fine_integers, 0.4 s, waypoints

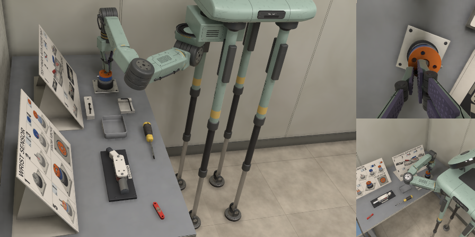R 563 -109 101, 0 0 -100, 95 31 0, 5. Base. Camera 815 1570 1075, -28 -76 -59, -96 27 11
56267,-10851,10130,-18393,-25429,22,529,0,0,0

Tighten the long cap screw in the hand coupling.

56459,-10905,10930,-17068,-26391,-51,1300,10,-16,-1
